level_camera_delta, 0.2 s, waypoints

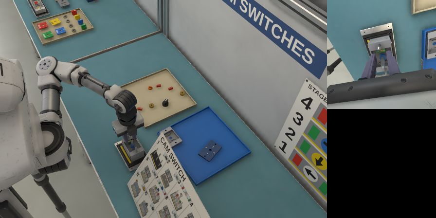R -137 1064 723, 0 100 -1, 87 1 50, 25. Base. Camera 1153, 0 77 63, 100 0 0

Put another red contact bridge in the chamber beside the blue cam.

R501465508500503500500
